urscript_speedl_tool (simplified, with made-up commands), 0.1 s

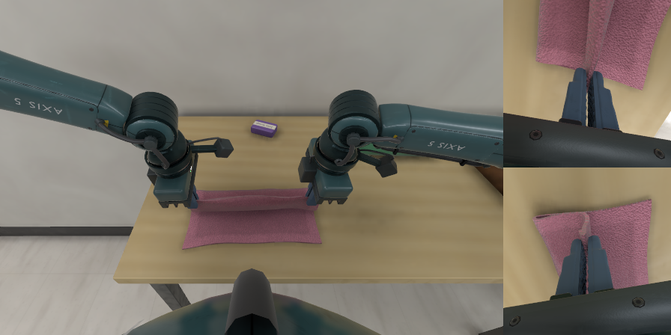R 124 380 297, -6 99 14, 3 14 -99, 4. L -121 380 289, 5 99 13, 2 13 -99, 4. Base. Head 0 45. Camera 445, 0 70 71, 100 0 0

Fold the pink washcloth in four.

right: speedl(in_tool([0.006, 0.119, 0.074, 0.08, 0.01, 0.00]), a=5)
right: rq_move(255)
left: speedl(in_tool([-0.010, 0.114, 0.075, 0.07, 0.01, 0.01]), a=5)
left: rq_move(255)
set_base([0.000, 0.000, 0.00])
set_head([0.00, 0.00])
